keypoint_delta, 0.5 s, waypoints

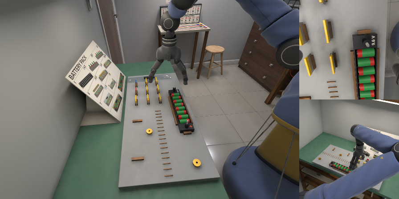R 73 386 616, 0 100 0, 100 0 -8, 152, tips 0 -89 177, 15 87 178, -15 87 179. Base. Camera 1332, -3 64 77, 100 5 0

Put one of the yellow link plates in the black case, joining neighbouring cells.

R488505508541502492467497507t500517499i500477500m500477499 B500500500
